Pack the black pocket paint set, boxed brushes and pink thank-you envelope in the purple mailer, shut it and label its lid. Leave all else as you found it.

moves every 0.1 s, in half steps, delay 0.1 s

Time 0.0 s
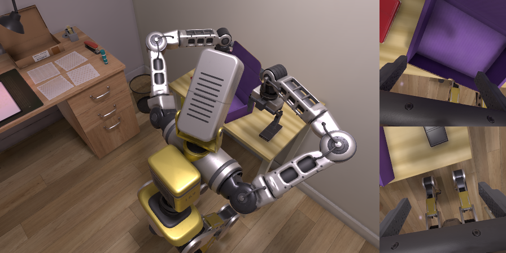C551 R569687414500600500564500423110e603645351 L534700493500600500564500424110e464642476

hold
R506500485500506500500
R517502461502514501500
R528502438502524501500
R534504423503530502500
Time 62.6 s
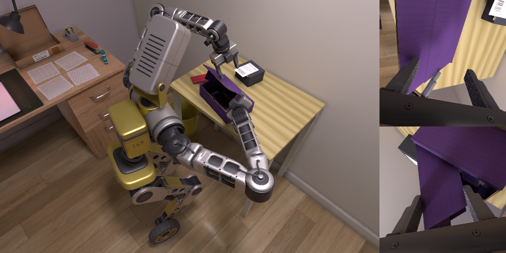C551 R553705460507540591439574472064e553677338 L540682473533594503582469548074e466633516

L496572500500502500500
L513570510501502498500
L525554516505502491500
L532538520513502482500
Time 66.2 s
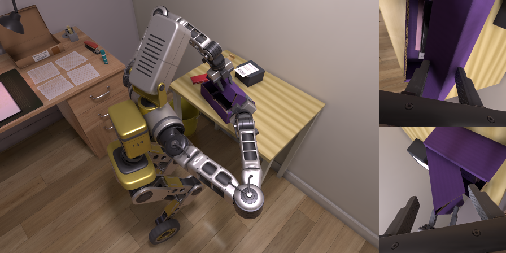C551 R557698446511542590441575472080e543679325 L542699475538592506580463547042e468636519

R543468517490510485500 L491522495509500484500
R534476517492508489500 L490526494514500480500
R519486511497504494500 L490528494513500477500
R507496504499502497500 L491528495512500479500
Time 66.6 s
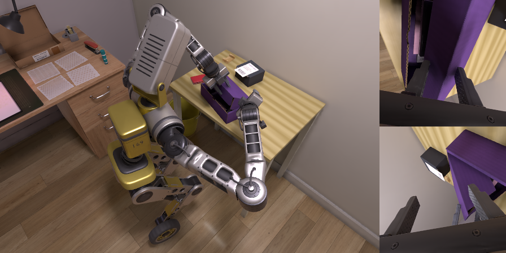C551 R564693449519545587445579471080e546674330 L540704474551585514574448543042e466632516

L490528494507500488500
L490526494
L491520495497500505500
L494516494494500510500
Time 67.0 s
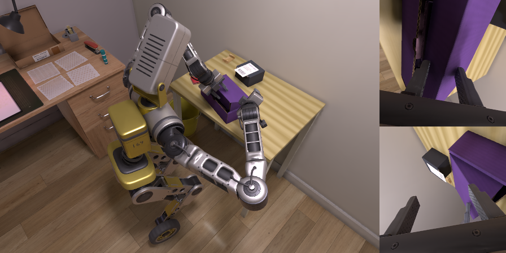C551 R564693449519545587446579471080e546674330 L538710473555582516572444542042e467632514

hold
hold
hold
L498502499494502510508
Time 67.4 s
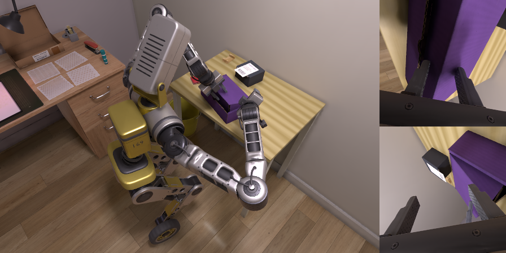C551 R564693449519545587446579471080e546674330 L537710472553584515573446543042e467632514

L495504497489502519500
L495506497486500524500
L493508496484500528500
L493508496482500531500e514524515
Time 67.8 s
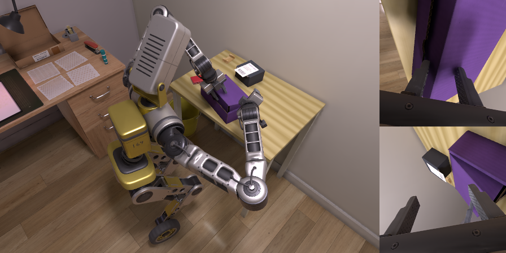C551 R564693449519545587446579471080e546674330 L536711472536593505581466547050e469636518

L495508497481500530500
L495508497481500530500
L497508498482500531500
L497510498482500531500
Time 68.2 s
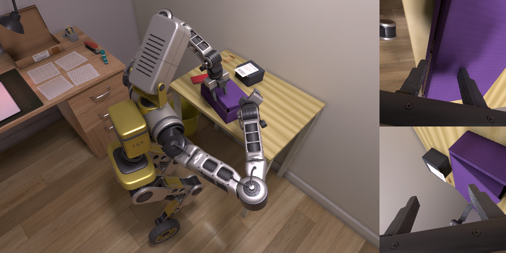C551 R564693449519545587446579471080e546674330 L535712471514599492586492550050e473642521

L498512499483500530500
L498514499486500524500
L500514500490500517500
L500518500493500512500
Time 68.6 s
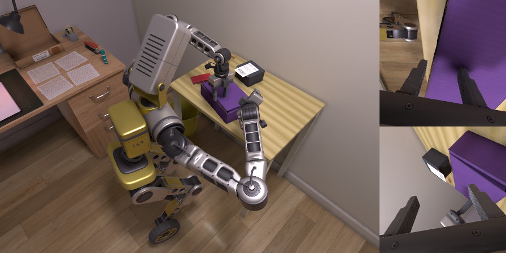C551 R564693449519545587446579471080e546674330 L535714471499599484586509550050e478649522

L500522500
L500516500
R500500500
L500510500
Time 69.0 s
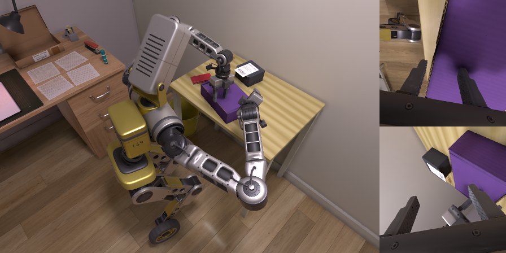C551 R564693449519545587446579471080e546674330 L535716471498598483586511550050e479650522

hold
R500500500500500500475 L500506500
L500484500
R502500505 L498460503
R499502527494506499500 L485446522497500498500e467480514
